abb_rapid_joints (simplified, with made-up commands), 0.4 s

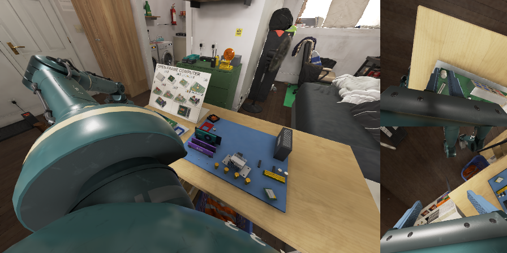R joints 114 67 -81 123 -65 109 -119, 329 -269 295, 1 1 -100, 0 100 1, 110. L joints 57 112 -101 65 122 -61 -119, 92 754 37, -1 -1 -100, 88 47 -1, 22. Torso joints 379. Base. Head 57 40. Camera 75 71 497, 42 64 -64, 84 -54 0
T_ROB_R: MoveAbsJ [114.0,66.9,-81.4,122.9,-64.6,109.1,-118.7], v10, fine, tool0;
T_ROB_R: g_MoveTo 110.0;
T_ROB_L: MoveAbsJ [57.2,112.4,-100.5,65.0,121.9,-60.7,-118.9], v10, fine, tool0;
T_ROB_L: g_MoveTo 21.9;
Set_torso [379.1];
Set_base [0.0,0.0,0.0];
Set_head [57.1,40.0];

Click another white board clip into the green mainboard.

T_ROB_R: MoveAbsJ [113.9,66.8,-81.4,122.9,-64.6,109.1,-118.7], v10, fine, tool0;
T_ROB_L: MoveAbsJ [54.6,115.8,-92.2,69.6,118.9,-65.4,-114.5], v100, fine, tool0;
T_ROB_L: g_MoveTo 25.9;
Set_base [0.1,-0.1,0.0];
